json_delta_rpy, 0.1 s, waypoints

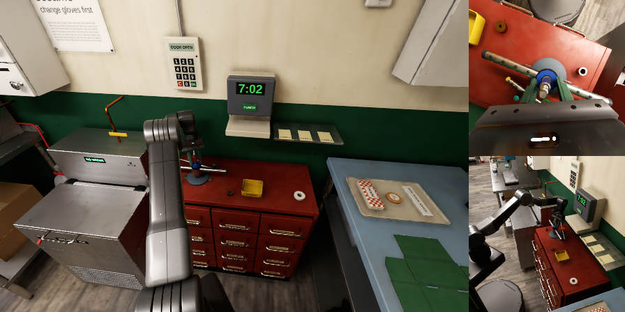R 678 -274 105, -34 7 -94, 20 98 0, 38. Base. Camera -92 -45 756, 68 -40 -62, -51 -86 0

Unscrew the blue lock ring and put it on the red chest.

{"arm": {"position": {"x": -0.2, "y": 1.9, "z": 0.1}, "rotation": {"roll": 0.0, "pitch": 0.0, "yaw": 15.7}, "grip": 0.26}, "base": {"forward": -0.5, "left": 0.2, "turn_left": 0.0}}
